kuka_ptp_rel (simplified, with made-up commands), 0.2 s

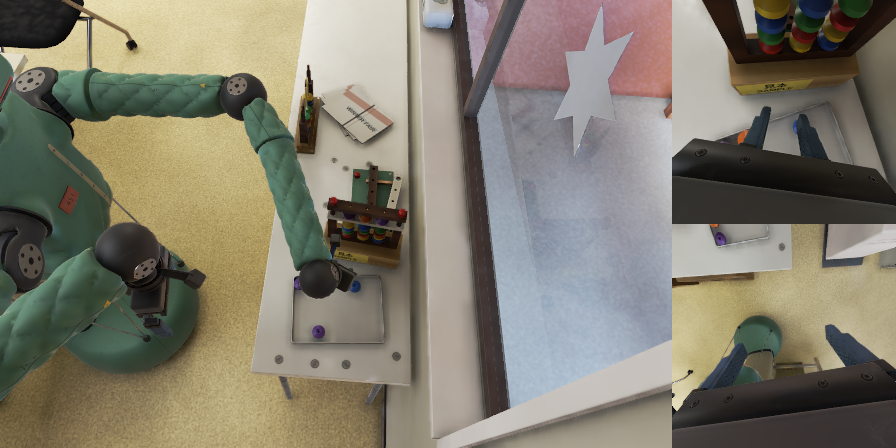R joints 7 119 21 128 129 -92 42, 471 -404 384, 0 0 -100, 0 -100 0, 110. L joints 99 -7 -104 72 77 -102 131, 825 -233 88, 32 47 -82, 82 -58 -1, 37. Torso joints 456. Base. Camera 731 -736 1221, 7 49 -87, 99 -10 3

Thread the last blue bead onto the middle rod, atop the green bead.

R: PTP_REL {A1 0.05, A2 0.02, A3 0.02, A4 0.05, A5 0.03, A6 -0.01, A7 0.05}
L: PTP_REL {A1 -1.86, A2 -3.14, A3 -0.63, A4 -6.59, A5 -1.32, A6 1.10, A7 -2.13}
